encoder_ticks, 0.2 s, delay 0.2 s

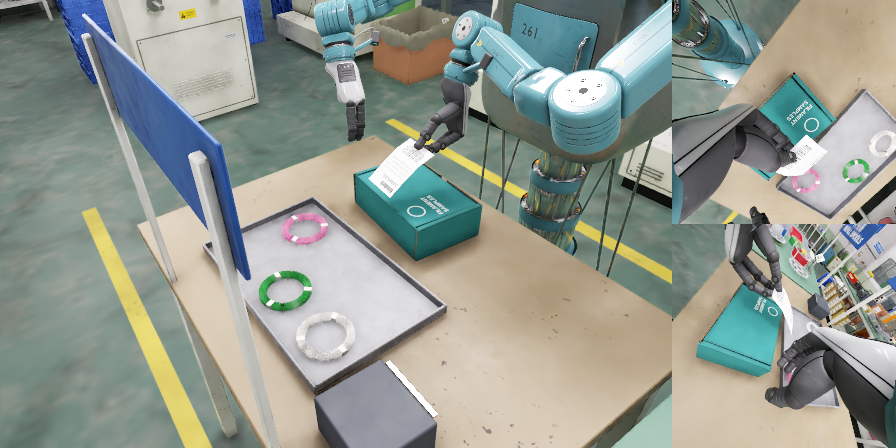R joints 59 47 -57 103 80 -70 -22, 466 -175 159, -3 -8 -100, 37 93 -9, 36, tips 15 21 125, 21 72 125, 4 72 125. L joints 69 6 -86 113 38 -108 -86, 417 -5 175, 91 0 -42, 42 -8 91, 0, tips 15 -41 124, 20 -52 125, 4 -51 125. Torso joints 364. Base. Camera 957 669 657, -36 -71 -61, -87 50 -6
2723,2583,1397,3219,2955,1251,1794,36,15,21,125,21,72,125,4,72,125,2833,2122,1064,3337,2480,816,1068,0,15,-41,124,20,-52,125,4,-51,125,364,0,0,2048

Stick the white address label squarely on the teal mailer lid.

2734,2456,1346,3187,2864,1260,1874,36,15,22,124,21,72,125,4,72,125,2877,2027,987,3257,2582,862,1148,0,15,-53,120,20,-43,121,4,-46,123,363,0,0,2048
